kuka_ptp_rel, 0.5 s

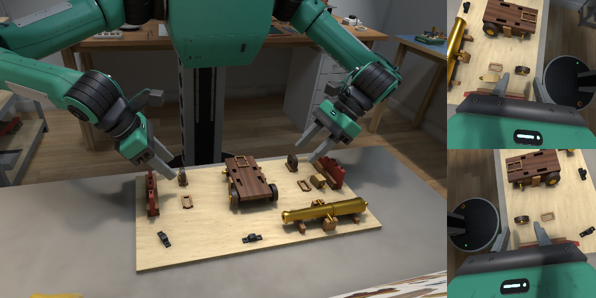R joints 57 63 -63 111 -79 66 -48, 531 -236 60, 4 59 -81, 100 -7 0, 53. L joints 49 38 -50 106 -94 80 -40, 553 94 57, -4 -60 -80, -100 6 0, 52. Torso joints 521. Base. Camera 1054 -293 462, -78 27 -57, 30 95 5

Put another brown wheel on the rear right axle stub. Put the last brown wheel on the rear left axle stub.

R: PTP_REL {A1 -0.87, A2 -1.72, A3 -0.84, A4 -0.78, A5 -1.52, A6 -0.99, A7 -0.08}
L: PTP_REL {A1 -0.79, A2 -1.15, A3 -1.05, A4 -0.26, A5 -1.65, A6 -1.13, A7 0.32}
